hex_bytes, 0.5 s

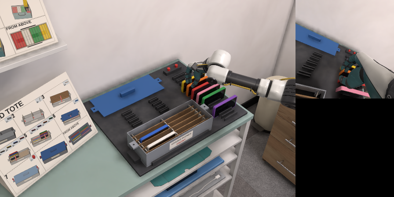R 185 967 1186, -17 98 0, -43 -8 90, 17, tips 15 31 124, 24 63 126, 6 63 126, -10 40 66, -21 39 59. Base. Camera 1106, -1 67 75, 100 1 0

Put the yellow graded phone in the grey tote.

67F8E47BC800877856D27800800800800800800800800800800800800800800800800800800
